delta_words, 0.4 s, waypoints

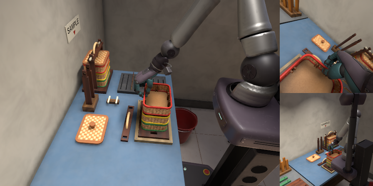R 55 547 657, 12 99 -3, -99 11 -7, 0, tips 18 41 124, 22 54 123, 6 52 121, -10 40 66, -21 39 59. Base. Camera 717, 4 63 77, 100 -6 0

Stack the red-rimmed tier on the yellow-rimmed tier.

R down 6 tipaway 0t501519492i498490495m499491495r500500500l500500500
